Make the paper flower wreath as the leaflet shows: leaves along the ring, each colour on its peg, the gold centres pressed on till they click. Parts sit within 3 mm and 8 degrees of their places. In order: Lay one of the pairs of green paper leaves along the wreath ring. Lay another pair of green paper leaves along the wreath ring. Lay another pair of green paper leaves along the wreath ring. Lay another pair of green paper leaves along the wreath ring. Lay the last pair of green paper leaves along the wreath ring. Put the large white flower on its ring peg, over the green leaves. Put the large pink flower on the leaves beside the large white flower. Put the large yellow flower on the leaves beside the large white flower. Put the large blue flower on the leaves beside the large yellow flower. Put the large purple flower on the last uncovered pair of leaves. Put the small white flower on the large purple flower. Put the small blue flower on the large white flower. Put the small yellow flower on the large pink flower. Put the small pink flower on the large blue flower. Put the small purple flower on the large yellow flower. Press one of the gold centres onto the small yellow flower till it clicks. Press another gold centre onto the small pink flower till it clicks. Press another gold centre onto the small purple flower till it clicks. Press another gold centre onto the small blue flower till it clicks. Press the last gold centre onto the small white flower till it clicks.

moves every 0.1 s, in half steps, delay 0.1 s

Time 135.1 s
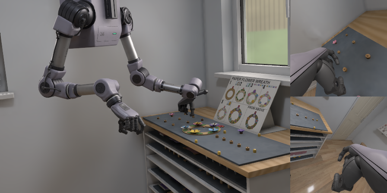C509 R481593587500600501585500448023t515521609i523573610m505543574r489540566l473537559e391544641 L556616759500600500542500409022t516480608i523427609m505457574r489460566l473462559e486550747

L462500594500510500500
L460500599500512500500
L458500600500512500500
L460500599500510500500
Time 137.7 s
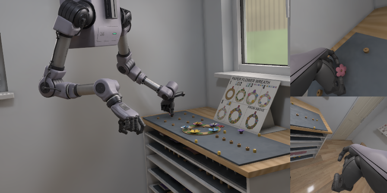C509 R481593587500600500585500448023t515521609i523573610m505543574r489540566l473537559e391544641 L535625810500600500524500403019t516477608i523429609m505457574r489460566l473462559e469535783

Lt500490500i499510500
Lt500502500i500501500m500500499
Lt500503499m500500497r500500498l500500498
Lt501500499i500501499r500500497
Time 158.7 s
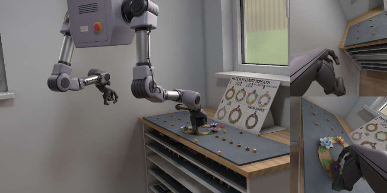C509 R561624695500600500542500591021t515521609i523571610m505543572r489540564l473538558e497550620 L442594771500600500451500413023t515480608i523427609m505457574r489460566l473463559e390544680

Rt500501500m500500502r500500502l500500502
hold
hold
R500482500
R500466496t500502500i500498500
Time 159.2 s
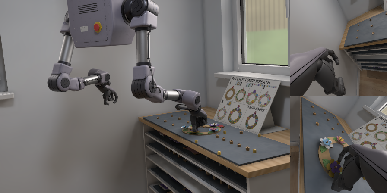C509 R561622695500600500542500591021t515522609i523572610m505543574r489540566l473538560e496550620 L442594771500600500451500413023t515480608i523427609m505457574r489460566l473463559e390544680

R497464479500496500500t500505500i500495500
R493472456500490500500
R490484430500484500500i500496500
R488494415500482500500
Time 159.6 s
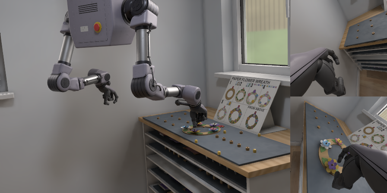C509 R560616686501600500536500593014t516526609i523567610m505543574r489540566l473538560e498546608 L442594771500600500451500413023t515480608i523427609m505457574r489460566l473463559e390544680

R486500407500480500500t500499500
R484502403500478500500t500499499i500497499m500500499r500500499l500500499
R486510407499478503500t500498500i500500499m500500501r500500501l500500499
R489520421499482503500t500500499l500500501
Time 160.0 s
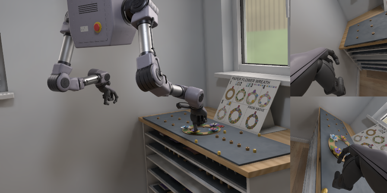C509 R557617665500600500521500598013t515526608i522564609m505543574r489540566l473538559e506534587 L442594771500600500451500413023t515480608i523427609m505457574r489460566l473463559e390544680

R492524449500488500500t500502500i500501500m500500501r500500501l500500501
R492522470500494500500i500501501
R497514488
hold
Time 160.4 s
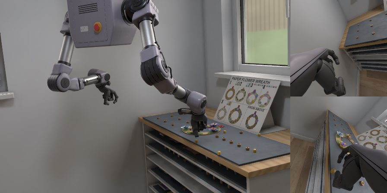C509 R555621658500600500515500599012t516527608i523566610m505543575r489540567l473538560e508530582 L442594771500600500451500413023t515480608i523427609m505457574r489460566l473463559e390544680

hold
hold
R500510500
R503522501
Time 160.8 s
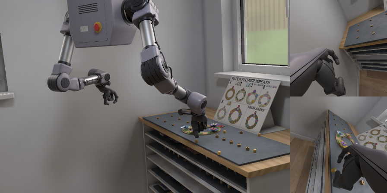C509 R556622658500600500515500599012t516527608i523566610m505543575r489540567l473538560e508531583 L442594771500600500451500413023t515480608i523427609m505457574r489460566l473463559e390544680

R501528502
R499524503
R500516500
R501510497
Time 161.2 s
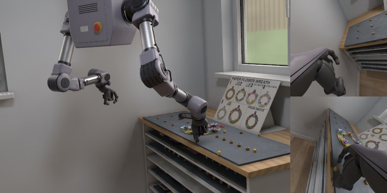C509 R556627658500600500515500599012t516527608i523566610m505543575r489540567l473538560e507533586 L442594771500600500451500413023t515480608i523427609m505457574r489460566l473463559e390544680

hold
hold
Rt500501500i500498500
Rt500504500i500495500
hold
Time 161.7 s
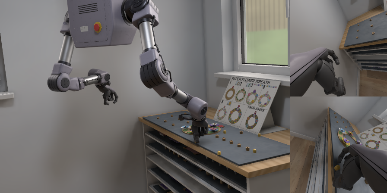C509 R556627658500600500515500599010t516529608i522564610m505543575r489540567l473538560e507533586 L442594771500600500451500413023t515480608i523427609m505457574r489460566l473463559e390544680

Rt500503500i500495500
Rt500502500i500495500
Rt500502500i500495500
Rt500503500i500495500
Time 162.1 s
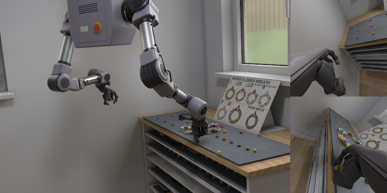C509 R556627658500600500515500599004t516532608i522558610m505543575r489540567l473538560e507533586 L442594771500600500451500413023t515480608i523427609m505457574r489460566l473463559e390544680

Rt500501499i500498498m500500499r500500499
Rt501505497i500494496m500500497r500500497l500500498
Rt501510495i499490493
Rt502511495m500500497r500500497l500500497
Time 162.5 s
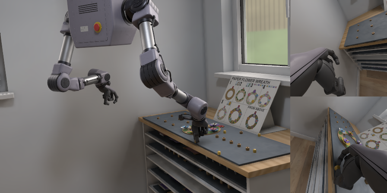C509 R556627658500600500515500599002t515533607i522556609m505543572r489540564l473538558e507533586 L442594771500600500451500413023t515480608i523427609m505457574r489460566l473463559e390544680

Rt502512495i499489494m500500497r500500497
Rm500500497r500500497l500500498
Rt503512495m500500497r500500497l500500498
Rm500500497r500500497l500500498
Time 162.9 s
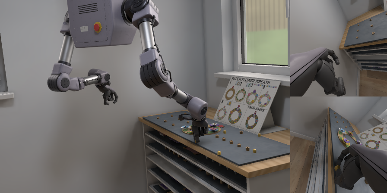C509 R556627658500600500515500599001t514534608i522556609m505543569r489540560l473538556e507533586 L442594771500600500451500413023t515480608i523427609m505457574r489460566l473463559e390544680

R500498500
R500484500i499488493m500500497r500501498l500501498
R500466504
R504448523
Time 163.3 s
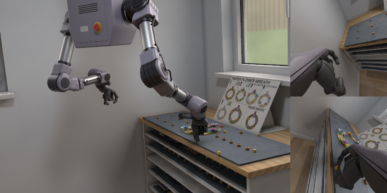C509 R556624658500600500515500599001t514534608i522556610m505544565r488541558l473538553e508532584 L442594771500600500451500413023t515480608i523427609m505457574r489460566l473463559e390544680

R509444548m500501498r500501498l500501498
R515464574
R517486594
R518498607
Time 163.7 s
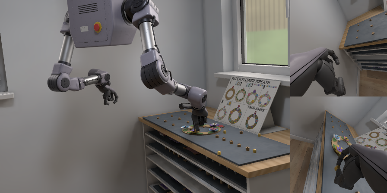C509 R559616673500600500515500599001t514534608i522555610m505545563r488542556l472539551e507538592 L442594771500600500451500413023t515480608i523427609m505457574r489460566l473463559e390544680

R519500609
R522500610
R521498613
R521498613
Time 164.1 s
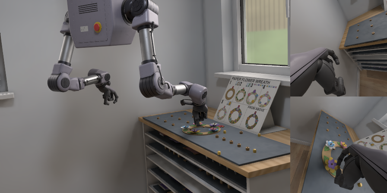C509 R563616696500600500515500599001t514534608i522555610m505545563r488542556l472539551e506550617 L442594771500600500451500413023t515480608i523427609m505457574r489460566l473463559e390544680

R521500613
R522500610
R521498608
R518500600
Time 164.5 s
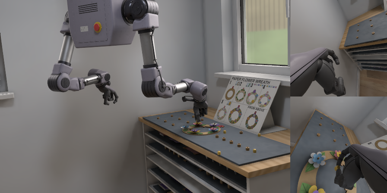C509 R568616721500600500515500599001t514534608i522555610m505545563r488542556l472539551e509553643 L442594771500600500451500413023t515480608i523427609m505457574r489460566l473463559e390544680

R515506582t504512495r500501500l500501499
R510508557
R506506534
R504510514
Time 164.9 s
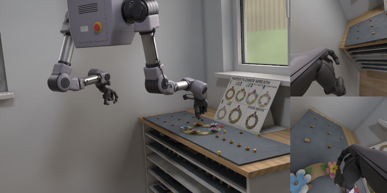C509 R570617734500600500515500599001t514534608i522555610m505545563r488543556l472540550e512551656 L442594771500600500451500413023t515480608i523427609m505457574r489460566l473463559e390544680

R501514502
R500512500
hold
R500500500
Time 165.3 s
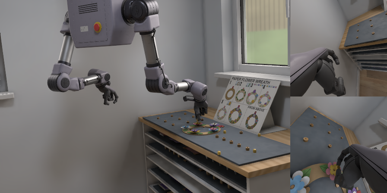C509 R570619735500600500515500599001t514534608i522555610m505545563r488543556l472540550e512551657 L442594771500600500451500413023t515480608i523427609m505457574r489460566l473463559e390544680

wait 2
R500502500
R500504500t505512494
R500506500
R500508500
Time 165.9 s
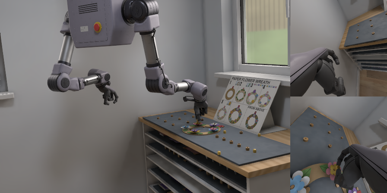C509 R570620734500600500515500599002t515534608i522556610m505545563r488543556l472540550e512551657 L442594771500600500451500413023t515480608i523427609m505457574r489460566l473463559e390544680

R500508500
R500508500
hold
R500502500
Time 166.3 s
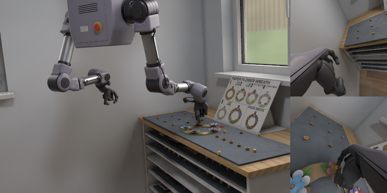C509 R570622734500600500515500599002t515533608i522556610m505545563r488543556l472540550e513551657 L442594771500600500451500413023t515480608i523427609m505457574r489460566l473463559e390544680

hold
hold
R500508500
R500514500
R499516498
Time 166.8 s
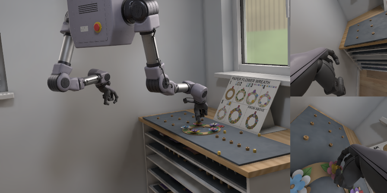C509 R570622735500600500515500599002t515533608i522555610m505545563r488543556l472540550e513551657 L442594771500600500451500413023t515480608i523427609m505457574r489460566l473463559e390544680

R499518498
R496516498
hold
hold
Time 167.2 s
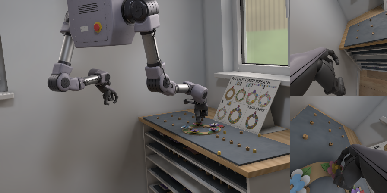C509 R570623735501600500515500599003t515532607i522555608m505545563r488543556l472540550e513550658 L442594771500600500451500413023t515480608i523427609m505457574r489460566l473463559e390544680

R495512496
R495506496
R495498496
R496494498
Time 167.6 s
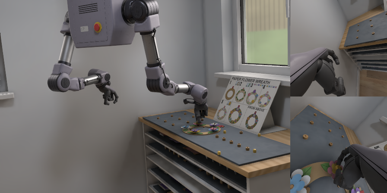C509 R570623735500600500515500599002t515533607i522555609m505545563r488543556l472540550e513551657 L442594771500600500451500413023t515480608i523427609m505457574r489460566l473463559e390544680

R499492498
hold
R500496500
hold
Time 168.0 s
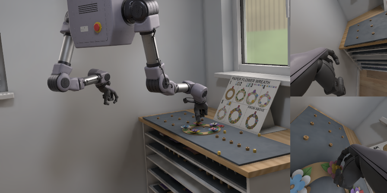C509 R570622734500600500515500599002t515533608i522555610m505545563r488543556l472540550e513551657 L442594771500600500451500413023t515480608i523427609m505457574r489460566l473463559e390544680

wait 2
R500502500
R500504500t503510496i499491495
Rt501503499i500497499
Rt500499500i500501500
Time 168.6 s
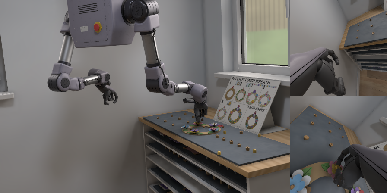C509 R570622734500600500515500599002t515533608i522556610m505545563r488543556l472540550e513551657 L442594771500600500451500413023t515480608i523427609m505457574r489460566l473463559e390544680

hold
Rt500499500
Rt500499500i500501500
Rt500496500i500503500
Rt501494500i501508499m500499503r500499503l500499503
Rt500496500i500506499m500500506r500499505l501498505
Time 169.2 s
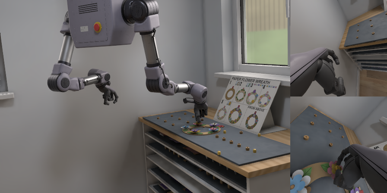C509 R570622734500600500515500599007t515530608i522559610m505544563r488543556l472540551e513551657 L442594771500600500451500413023t515480608i523427609m505457574r489460566l473463559e390544680

Rt500499500m500500506r500499505l501498506
Rt500502500m500500506r500499505l500499505
Rm500499505r500499505l500499504
Rr500499504
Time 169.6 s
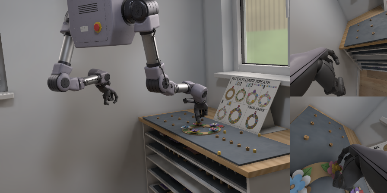C509 R570622734500600500515500599011t516528608i522564609m505544571r489541563l473538558e513551657 L442594771500600500451500413023t515480608i523427609m505457574r489460566l473463559e390544680

Rm500500502
hold
R500498500
R500482500
R502468496t500498500i500501500
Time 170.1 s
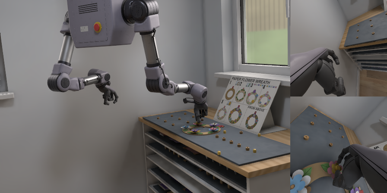C509 R570622734500600500515500599010t516529608i522564609m505543574r489540566l473537559e512551657 L442594771500600500451500413023t515480608i523427609m505457574r489460566l473463559e390544680

R516470484501506502500
R531480466501514502500
R549490449500522500500
R560496436500528500500
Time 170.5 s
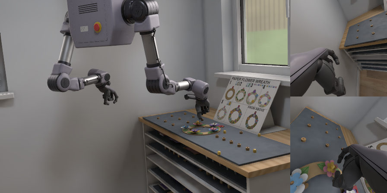C509 R574616730500600500522500598012t516527608i523565609m505544574r489540566l473537559e514552650 L442594771500600500451500413023t515480608i523427609m505457574r489460566l473463559e390544680

R568500426500530500500
R569500423500532500500
R572500421499534498500
R571500422499534498500
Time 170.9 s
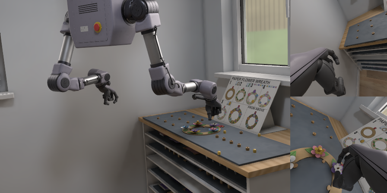C509 R589616714500600500544500590012t516527608i523565609m505543574r489540566l473537559e521551638 L442594771500600500451500413023t515480608i523427609m505457574r489460566l473463559e390544680

R571502422500534500500
R572500421500534500500
R571500422499532498500
R572500421499532498500
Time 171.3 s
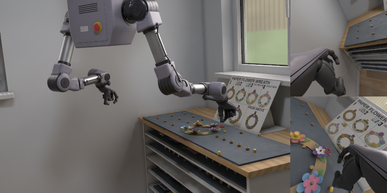C509 R605616697500600500565500576012t516527608i523565609m505543574r489540566l473537559e529548628 L442594771500600500451500413023t515480608i523427609m505457574r489460566l473463559e390544680

R572500421500534500500
R571500422500534500500
R569500423499532498500
R569502423499532498500
